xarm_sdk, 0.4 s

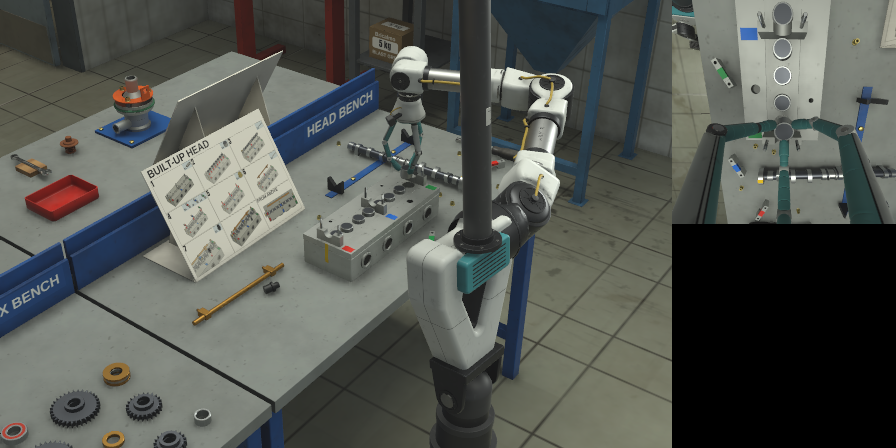R 569 -482 142, 0 0 -100, 91 -41 0, 26, tips 0 -19 198, 17 10 199, -17 10 199. Base. Camera -820 1219 1388, 58 -60 -54, -72 -69 -2
arm.set_servo_cartesian([569.3, -481.9, 141.6, 179.9, -0.3, 66.0])
arm.set_gripper_position(129)
arm.move_thumb(0.0, -19.3, 198.3)
arm.move_index(16.9, 9.7, 199.1)
arm.move_middle(-17.3, 10.1, 198.9)
base.move(0.0, 0.0, 0.0)

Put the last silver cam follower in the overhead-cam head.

arm.set_servo_cartesian([566.6, -488.8, 125.3, 180.0, -0.2, 65.7])
arm.set_gripper_position(58)
arm.move_thumb(0.0, -8.3, 195.3)
arm.move_index(0.9, 0.4, 193.0)
arm.move_middle(-1.2, 0.7, 192.7)
base.move(0.0, 0.1, 0.0)
